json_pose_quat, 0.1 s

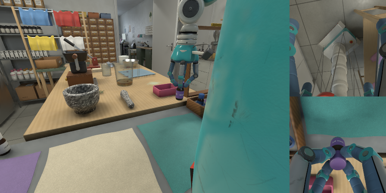R 229 -513 1009, 0 1 -100, 99 16 0, 17, tips 0 -14 123, 14 0 123, 0 16 123, -16 0 123. L 323 327 1168, 0 1 -100, 100 -1 0, 126, tips 0 73 123, 73 0 123, 0 -73 123, -73 0 123. Base. Head -60 24. Camera 123 -80 1151, 46 -79 -41, -86 -51 0
{"right": {"position": [0.229, -0.513, 1.009], "rotation": [0.004, -0.649, -0.761, -0.006], "gripper": 0.017, "thumb": [0.000, -0.014, 0.123], "index": [0.014, 0.000, 0.123], "middle": [0.000, 0.016, 0.123], "ring": [-0.016, 0.000, 0.123]}, "left": {"position": [0.323, 0.327, 1.168], "rotation": [0.004, -0.712, -0.702, -0.003], "gripper": 0.126, "thumb": [0.000, 0.073, 0.123], "index": [0.073, 0.000, 0.123], "middle": [0.000, -0.073, 0.123], "ring": [-0.073, 0.000, 0.123]}, "base": [0.000, 0.000, 0.000], "head": [-1.041, 0.420]}

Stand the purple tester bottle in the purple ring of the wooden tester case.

{"right": {"position": [0.200, -0.553, 1.009], "rotation": [0.004, -0.648, -0.761, -0.005], "gripper": 0.002, "thumb": [0.000, -0.001, 0.115], "index": [-0.006, 0.000, 0.112], "middle": [0.000, -0.003, 0.113], "ring": [0.003, 0.000, 0.112]}}
